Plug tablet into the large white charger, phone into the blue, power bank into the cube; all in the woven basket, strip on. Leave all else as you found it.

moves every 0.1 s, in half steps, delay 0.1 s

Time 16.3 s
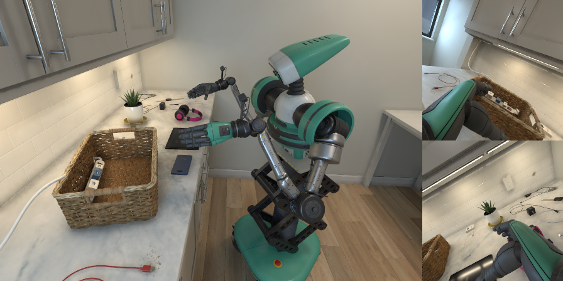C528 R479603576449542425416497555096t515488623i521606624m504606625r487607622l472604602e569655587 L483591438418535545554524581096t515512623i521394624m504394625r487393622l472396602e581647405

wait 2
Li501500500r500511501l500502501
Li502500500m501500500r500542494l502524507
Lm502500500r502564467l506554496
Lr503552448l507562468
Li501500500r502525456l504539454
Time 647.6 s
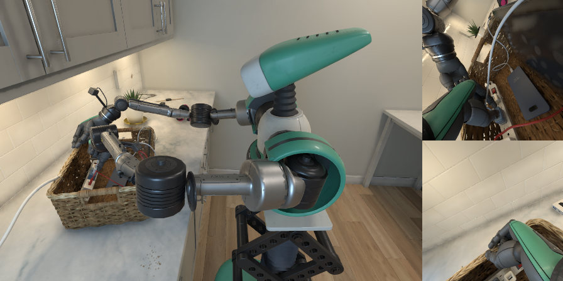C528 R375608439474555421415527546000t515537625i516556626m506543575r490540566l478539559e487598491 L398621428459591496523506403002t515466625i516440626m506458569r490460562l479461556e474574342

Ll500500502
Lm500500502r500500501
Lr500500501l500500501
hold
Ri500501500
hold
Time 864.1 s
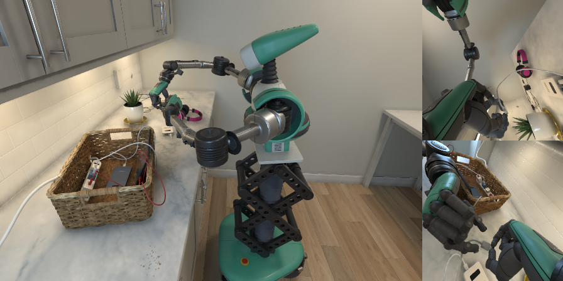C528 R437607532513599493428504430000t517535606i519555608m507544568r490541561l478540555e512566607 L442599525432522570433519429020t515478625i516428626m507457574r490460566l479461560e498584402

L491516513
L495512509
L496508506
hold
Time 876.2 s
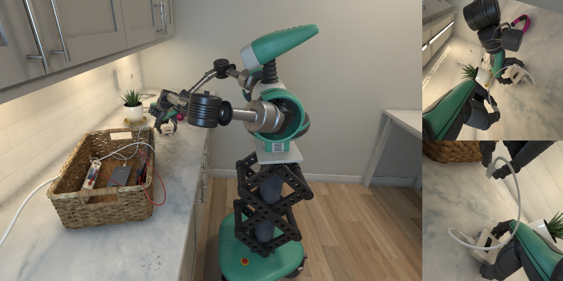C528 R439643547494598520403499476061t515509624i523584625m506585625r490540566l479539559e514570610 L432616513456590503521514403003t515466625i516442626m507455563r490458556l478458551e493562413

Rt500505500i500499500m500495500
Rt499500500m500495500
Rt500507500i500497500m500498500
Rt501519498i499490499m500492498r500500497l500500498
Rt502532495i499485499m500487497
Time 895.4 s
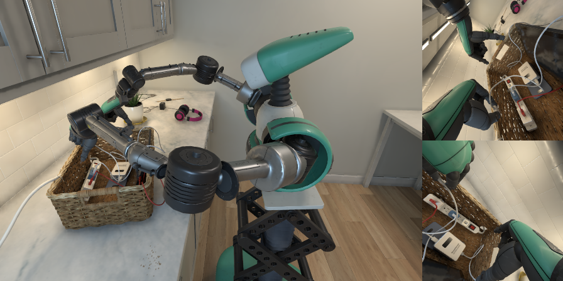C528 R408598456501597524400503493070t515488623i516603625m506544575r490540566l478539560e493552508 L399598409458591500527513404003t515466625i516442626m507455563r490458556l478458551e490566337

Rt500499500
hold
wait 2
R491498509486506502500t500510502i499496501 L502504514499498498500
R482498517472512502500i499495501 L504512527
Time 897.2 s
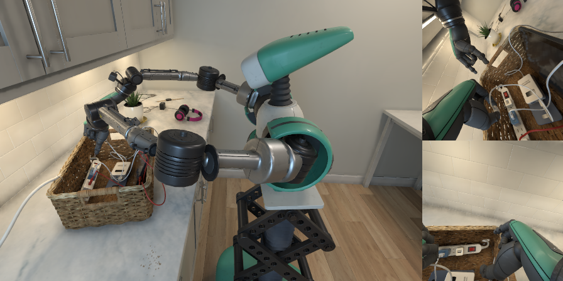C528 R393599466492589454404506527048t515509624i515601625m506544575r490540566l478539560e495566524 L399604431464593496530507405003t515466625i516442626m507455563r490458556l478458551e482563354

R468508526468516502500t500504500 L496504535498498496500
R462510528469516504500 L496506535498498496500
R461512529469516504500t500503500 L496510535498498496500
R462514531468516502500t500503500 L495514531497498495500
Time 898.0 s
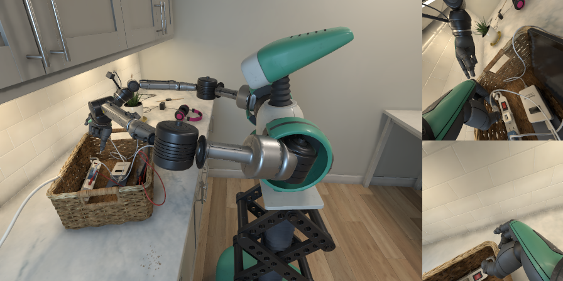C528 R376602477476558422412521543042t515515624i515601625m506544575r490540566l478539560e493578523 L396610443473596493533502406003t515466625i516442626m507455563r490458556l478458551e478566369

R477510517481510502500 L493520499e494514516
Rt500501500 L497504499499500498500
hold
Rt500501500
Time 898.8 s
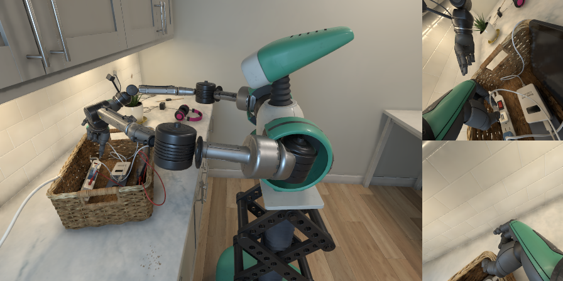C528 R372604479470549418415525546031t515522624i515593627m506544573r490540565l479539559e492581522 L395614443477597492534501406003t515466625i516442626m507455563r490458556l478458551e477568371

Rt500499501i500506498r500500501
Rt499500500i500505498
Rt500501500
Rt500502500i500504498
Ri500509498
Rt500502500
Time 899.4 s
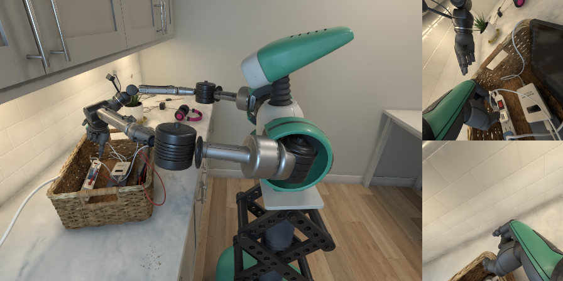C528 R372604479470549418415525546032t515522624i515593627m506544574r490540566l479539560e492581522 L395614442477597492534501406003t515466625i516442626m507455563r490458556l478458551e477568371

Rt500502500
Rt500502500
hold
Rt500502500
Rt500501500
hold
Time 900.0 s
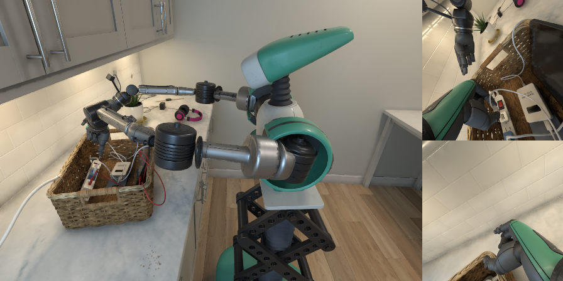C528 R372604479470549418415525546032t515525624i515601625m506544574r490540566l479539560e492581522 L395614442477597492534501406003t515466625i516442626m507455563r490458556l478458551e477568371

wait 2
Rt500497500
Rt501507498i500489503m500500498r500500499l500500499
Rt500498500i500499500m501500500r500500499l499500500
Rt500500501i500498499m500500501r499500500l500501500
Rt499498501m500500501r500500501l500500501
Ri500503498
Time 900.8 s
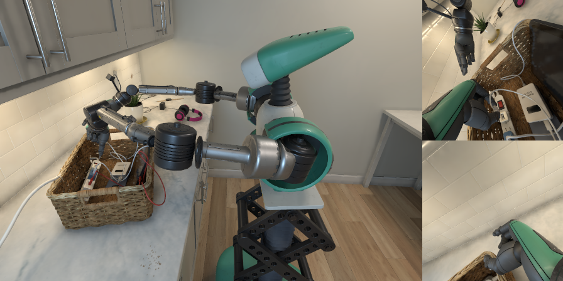C528 R372604479470549418415525546027t515526625i515593627m506544574r490540566l478539560e492581522 L395614442477597492534501406003t515466625i516442626m507455563r490458556l478458551e477568371

Rt500503500i500504498
Rt500503500i500504498
Ri500509498
Rt500503500
Rt500503500
Rt500503500
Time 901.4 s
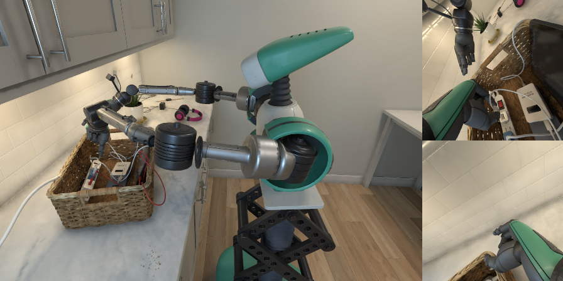C528 R372604479470549418415525546027t515529625i515600626m506544574r490540567l478539560e492581522 L395614442477597492534501406003t515466625i516442626m507455563r490458556l478458551e477568371

Rt500503500
hold
Rt500502500
Rt500503500
hold
Rt500503500
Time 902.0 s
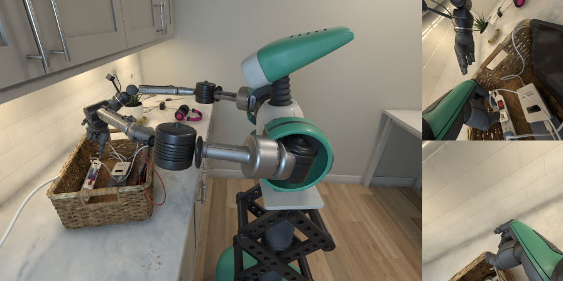C528 R372604479470549418415525546023t515534625i515601625m506544574r490540567l478539560e492581522 L395614442477597492534501406003t515466625i516442626m507455563r490458556l478458551e477568371

Rt500503500
Rt500501499i500497501r500500499l500500499
Rt501513495i500484503m500500498r500500497l500500498 L497506499497498499500
Rt500501500i500497500m500500499r500500499l501500500 L493516499495496498500
Ri500501499m500500501r500500501 L488524499494494496500
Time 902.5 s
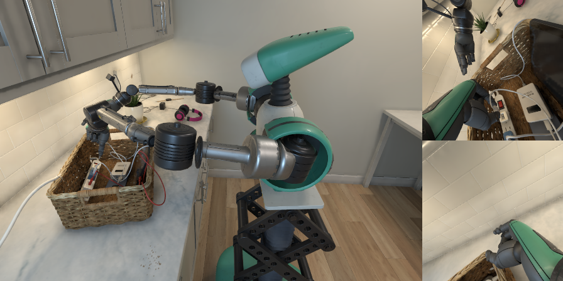C528 R372604479470549418415525546011t516542622i515592627m506544573r490540565l478539559e492581522 L394615442477597491535499406003t515466625i516442626m507455563r490458556l478458551e477569373

Ri500504498m500500501 L488524499495494498500
Ri500499499 L490520498495496498500
Ri500496499 L493514499495496498500
Ri500496500 L496508500
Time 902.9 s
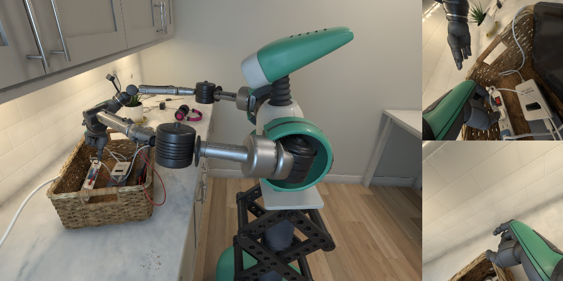C528 R372604479470549418415525546016t515538624i515594625m506544574r490540566l479539560e492581522 L392619442480597486538495408003t515466625i516442626m507455563r490458556l478458551e477571378

Ri500495500
Ri500494500
Ri500495500
Ri500495500
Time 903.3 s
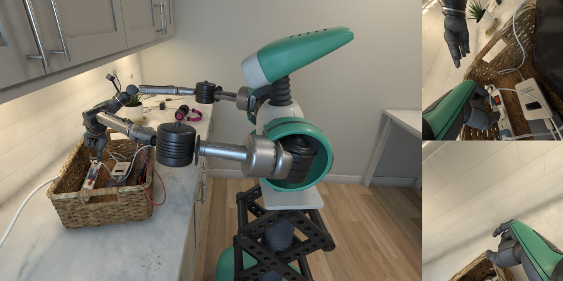C528 R372604479470549418415525546013t515538624i515588625m506544574r490540566l479539560e492581522 L392620442480597485539494408003t515466625i516442626m507455563r490458556l478458551e477571379

Ri500494500
hold
Ri500495500
Ri500495500
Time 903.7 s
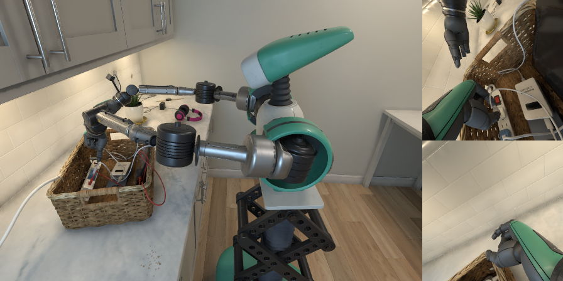C528 R372604479470549418415525546010t515538624i515582625m506544574r490540566l479539560e492581522 L392620442480597485539494408003t515466625i516442626m507455563r490458556l478458551e477571378

Ri500495500
Ri500495500
Ri500495500
Ri500495500
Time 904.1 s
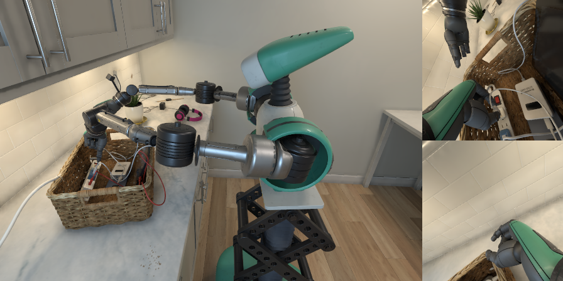C528 R372604479470549418415525546006t515538624i515575625m506544574r490540566l479539560e492581522 L392620442480597485539494408003t515466625i516442626m507455563r490458556l478458551e477571378

Ri500496500
Ri500496500
Ri500496500
Ri500496500
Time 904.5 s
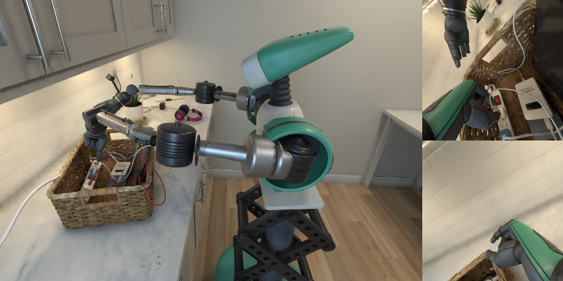C528 R372604479470549418415525546004t515538624i516570625m506544574r490540566l479539560e492581522 L392620442480597485539494408003t515466625i516442626m507455563r490458556l478458551e477571378

Ri500496500
Ri500496500
Ri500496500
Ri500495500
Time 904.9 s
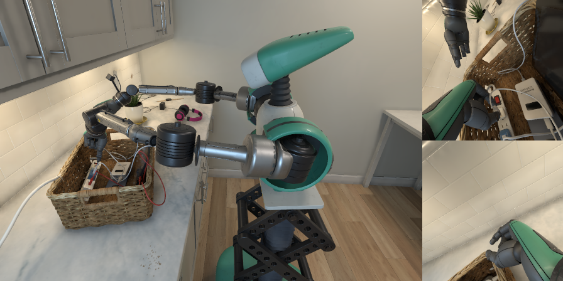C528 R372604479470549418415525546002t515538624i516566625m506544574r490540566l479539560e492581522 L392620442480597485539494408003t515466625i516442626m507455563r490458556l478458551e477571378

Ri500495500
Ri500495500
Ri500495500
Rt500505499i500495499 L500500500
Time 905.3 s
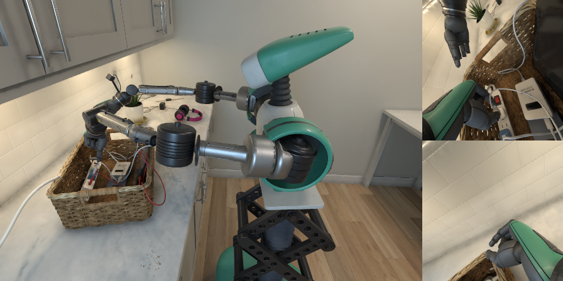C528 R372604479470549418415525546000t515538624i516560626m506544574r490540566l479539560e492581522 L392620442480597485539494408003t515466625i516442626m507455563r490458556l478458551e477571378

Rt501516494i502485494m500500498r500500497l500500498 L497504499498500501500
Rt500499500i500499500m499500500r500500499l500500499 L497506499497500499500
Rm500500501 L496506500497500499500
Rm500500501r500500501l500500501 L496504502
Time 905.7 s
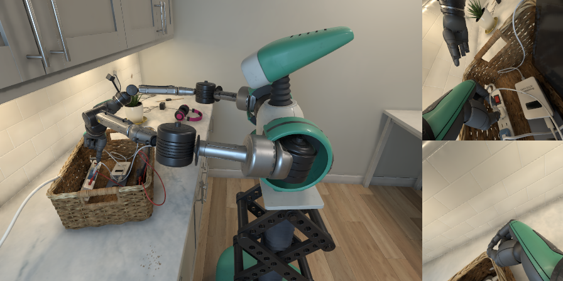C528 R372604479470549418415525546000t515543623i516554624m506544573r490540565l479539559e492581522 L391621441480597484539493408003t515466625i516442626m507455563r490458556l478458551e477572380

Rr500500501 L498504501
hold
hold
hold
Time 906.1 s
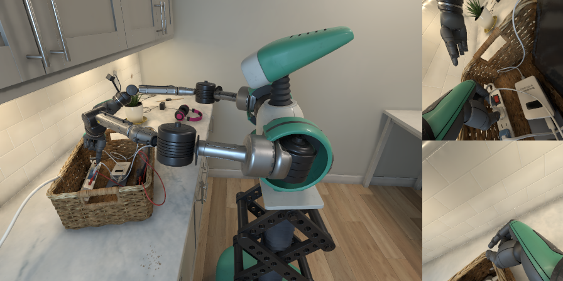C528 R372604479470549418415525546000t515538624i516556625m506544574r490540566l479539560e492581522 L390622441480597484539492408003t515466625i516442626m507455563r490458556l478458551e477572381

hold
hold
hold
L502498499
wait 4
L500500500
hold
L500500500
hold
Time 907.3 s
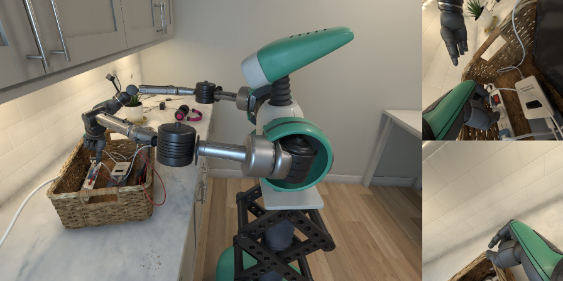C528 R372604479470549418415525546000t515538624i516556625m506544574r490540566l479539560e492581522 L390622441480597484539492408003t515466625i516442626m507455563r490458556l478458551e477572381

L499500498
hold
L500500500
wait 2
L500498500500498500500
hold
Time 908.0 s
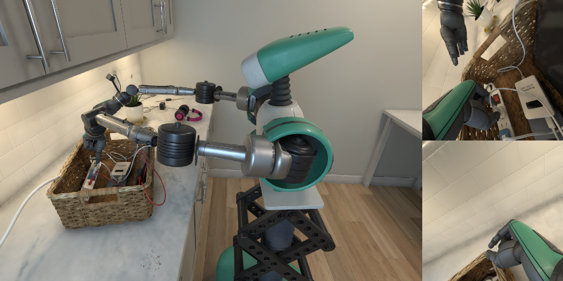C528 R372604479470549418415525546000t515538624i516556625m506544574r490540566l479539560e492581522 L390622441480597484539492408003t515466625i516442626m507455563r490458556l478458551e477572381

L501500502500498500500
hold
L500500500502500504500
L502500499503502505500
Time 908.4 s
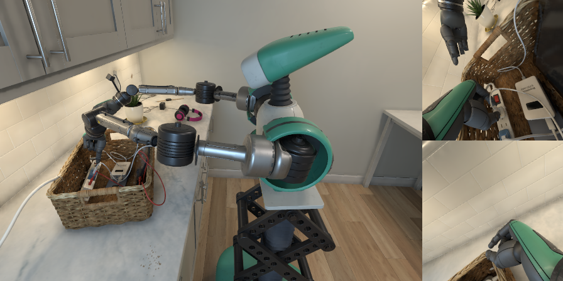C528 R372604479470549418415525546000t515538624i516556625m506544574r490540566l479539560e492581522 L390622442481597483540492409003t515466625i516442626m507455563r490458556l478458551e477572381

L501502497503502507500
L504502498505504506500
L503502497504504509500
L504504498504504509500
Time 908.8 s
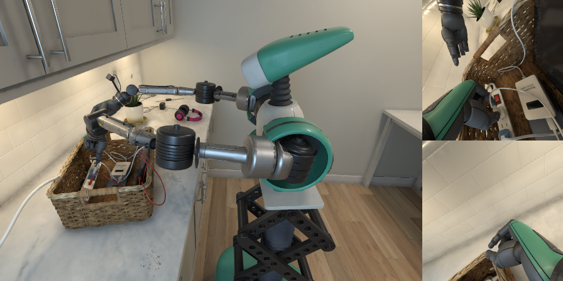C528 R372604479470549418415525546000t515538624i516556625m506544574r490540566l479539560e492581522 L390623441475596487538497408003t515466625i516442626m507455563r490458556l478458551e477572375

L504504498502504510500
L504506498502504510500
hold
hold
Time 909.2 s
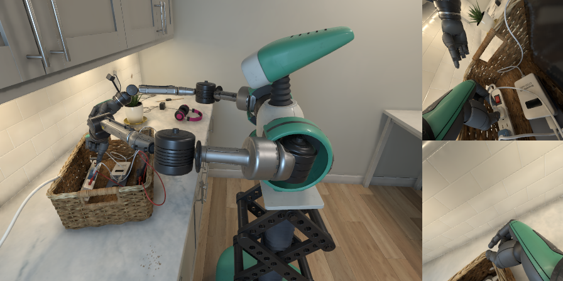C528 R372604479470549418415525546000t515538624i516556625m506544574r490540566l479539560e492581522 L391623441468594489536501407003t515466625i516442626m507455563r490458556l478458551e477572370

hold
L499504498500502500500
L499506498501502502500
L498508496502502504500
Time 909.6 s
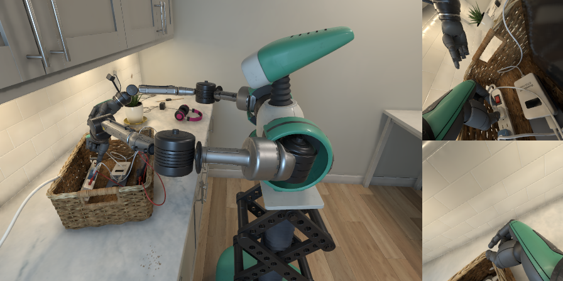C528 R372604479470549418415525546000t515538624i516556625m506544574r490540566l479539560e492581522 L391623441467594489535502406003t515466625i516442626m507455563r490458556l478458551e477572370

L498508496
L497510497
R498500501 L495510498
L495510498
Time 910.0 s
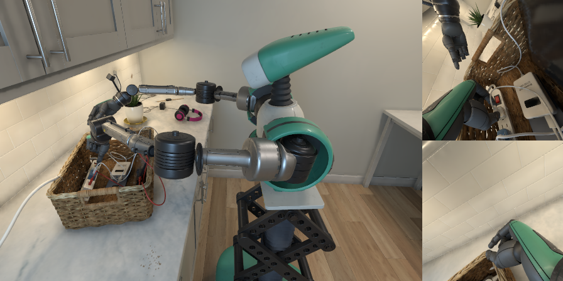C528 R372603479470549418415525546000t515538624i516556625m506544574r490540566l479539560e492581522 L391624441466593490535503406003t515466625i516442626m507455563r490458556l478458551e477573369

hold
hold
R521500497
R543502493
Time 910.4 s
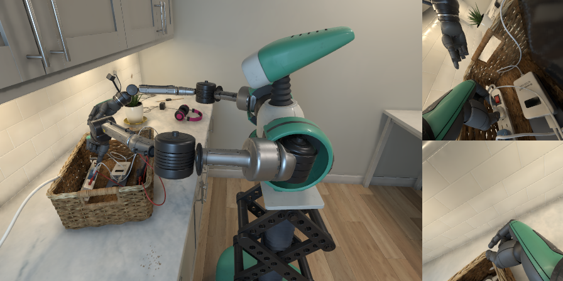C528 R373603479470549418415525546000t515538624i516556625m506544574r490540566l479539560e493581524 L391624441466593490535503406003t515466625i516442626m507455563r490458556l478458551e477573369

R549506492e537490556
R540512492e527492540
R522516494 Le501496502
R505518497
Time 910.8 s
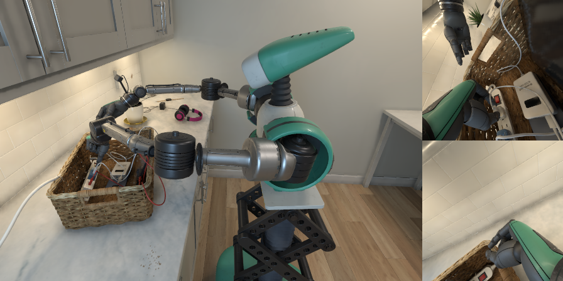C528 R382605478469549418415525546000t515538624i516556625m506544574r490540566l479539560e499579533 L391624441466593490535503406003t514466625i516442626m507455563r490458556l478458551e477573369

R498510501
hold
hold
R497500499
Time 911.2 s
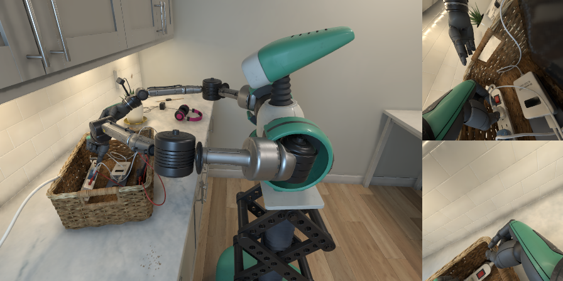C528 R383607478470549418415525546000t515538624i516556625m506544574r490540566l479539560e499580533 L391624441466593490534503406003t514466625i516442626m507455563r490458556l478458551e477572369

R497502499
R497508499
R498514501
hold
R500508500
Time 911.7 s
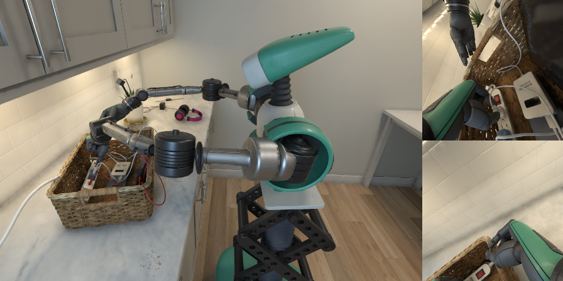C528 R382608478470549418415525546000t515538624i516556625m506544574r490540566l479539560e499580533 L391624441466593490534503406003t514466625i516442626m507455563r490458556l478458551e477572369

hold
hold
R499512498
R499518498
R499518498
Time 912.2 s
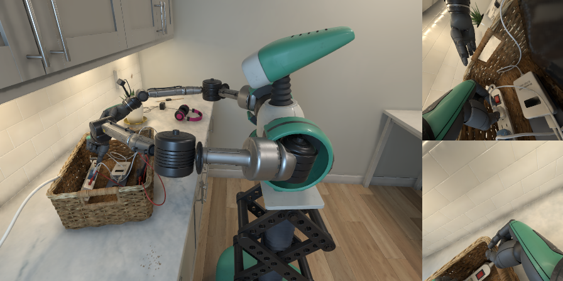C528 R382608478469548418415524546000t515538624i517555625m506544574r490540566l479539560e499581533 L391624441466593490534503406003t514466625i516442626m507455563r490458556l478458551e477572369

hold
Ri499502501
hold
Ri498503501
R501520497
R501522497i498504501
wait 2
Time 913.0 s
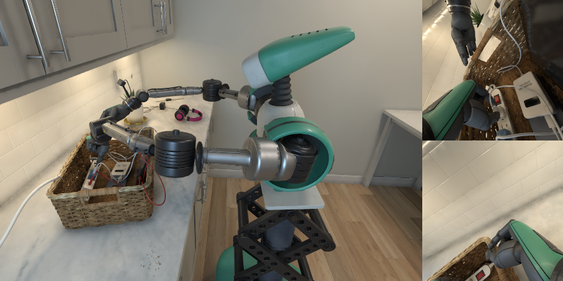C528 R382608478469547418415524546000t515538624i517554625m506544574r490540566l479539560e500581533 L391624441466593490534503406003t514466625i516442626m507455563r490458556l478458551e477572369

Ri498505501 L495508498t505466484i506534482r500499500
L494512496t506461481i507538478
L494514496t507461480i508539477
R499524498i498505502 L492514497
L489516496
Ri498505501 L489518496
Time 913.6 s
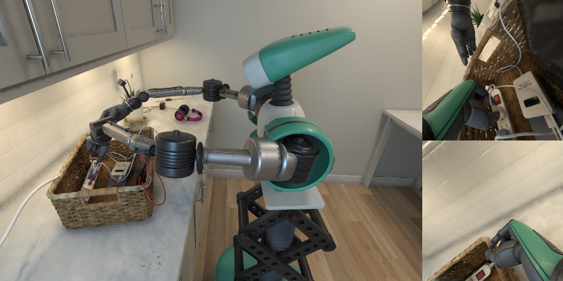C528 R382608478469547418414524546000t515538624i516555626m506544574r490540566l479539560e499581533 L391624441465593491534503406002t514466624i516442626m507455563r490457556l478458551e477573370

hold
Ri498506501
hold
Ri497506501
Lt507460478i509541474
L489520496t507458477i510543473r500500499
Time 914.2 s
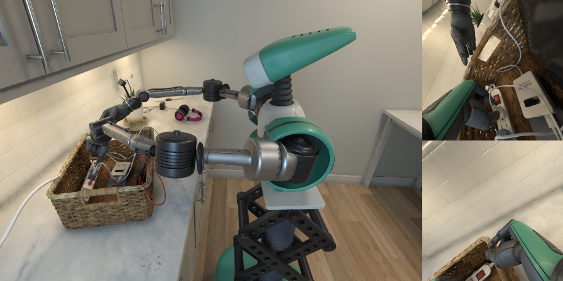C528 R383608478469547418414523546000t515538624i516556625m506544574r490540566l479539560e499581533 L390625441465593491534503406002t515465624i516442626m507455563r490457556l478458551e477573370

L488522497t507458476i510543472
L487524495
L487526495
L485528496
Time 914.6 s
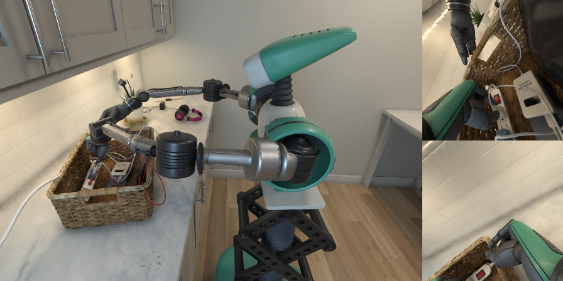C528 R383608478469547418414523546000t515538624i516557626m506544574r490540566l479539560e499581533 L390625441465593491534504406001t514465624i516442626m507455563r490457556l478458551e477574370

L485530496
Ri498504501
hold
Ri498503501
hold
Lt507460478i509541474
L492518497t506463481i508538478
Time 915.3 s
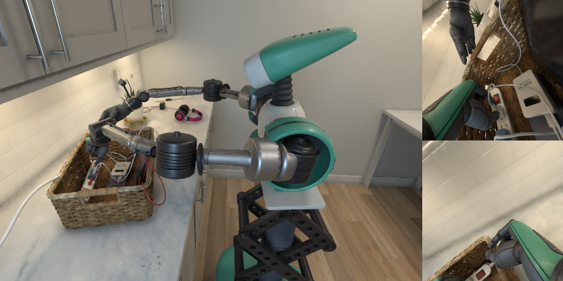C528 R383608478469547418414523546000t515538624i516556626m506544574r490540566l479539560e499581533 L390626441465593491534504406002t514465624i516442626m507455563r490457556l478458551e477574371

L495510498t505465483i507536480
L497506497t505467485i507535482
L499500498t505468485i506533483
L502498499t505469486
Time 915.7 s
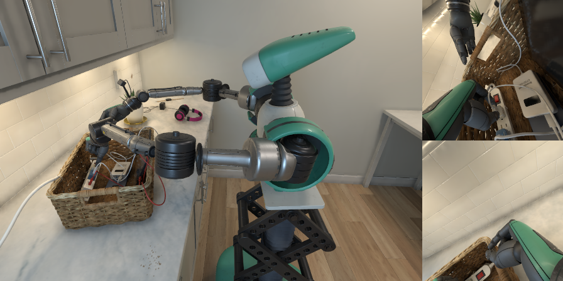C528 R382608478469547418414524546000t515538624i516553625m506544574r490540566l479539560e499581533 L390625441466593490534503406002t514466624i516442626m507455563r490457556l478458551e477573370

Ri497508502 L500498500i506532484
L500498500t505470487
Ri497510502 Li506531484
L500498500
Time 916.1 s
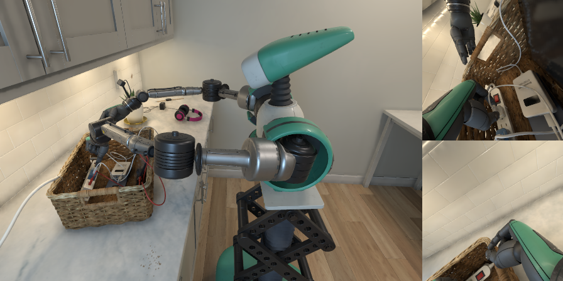C528 R382608478469547418415524546000t515538624i517553625m506544574r490540566l479539560e499581533 L390625440466594490535503406002t513466624i516442626m507455563r490457556l478458551e477573369

Ri497511502 Li506531485
Ri496511503 Lt504477492i504524490
Lt501492498i501508498
Ri496512503 Lt500501500i499500500
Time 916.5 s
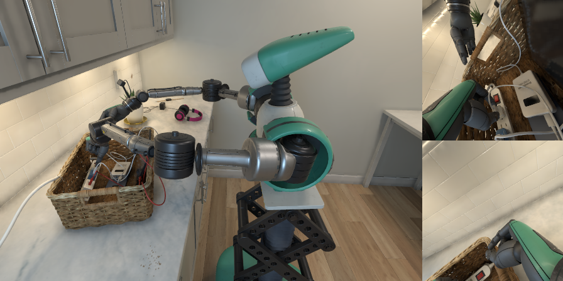C528 R382609478469547418415524546000t515538624i517553624m506544574r490540566l479539560e500581533 L390625440466594490534503406003t513466624i516442626m507455563r490457556l478458551e477573369

Lt500501500i499499500
Ri496513502 Lt500502499i499499499
Lt501502499i500498499
Ri496513502 Lt501505500i499495499m500500502r500501501l500501501
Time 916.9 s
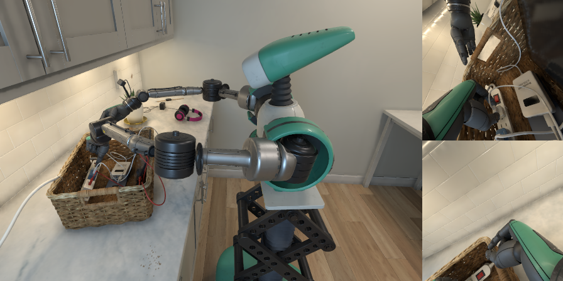C528 R382608478469547418414524546000t515538624i516554625m506544574r490540566l479539560e500581533 L391625440466593490535503406006t513468624i515439626m507455563r490457556l478458551e477573369

Lt501507500i499492499r500503503l500501504
Ri496513503 Lt501504500i499494499m500501505r500502506l500501503
Li500498500m499502508r500501504l501501506
R499524498i496513503 Lt501499500m499501505r500500503
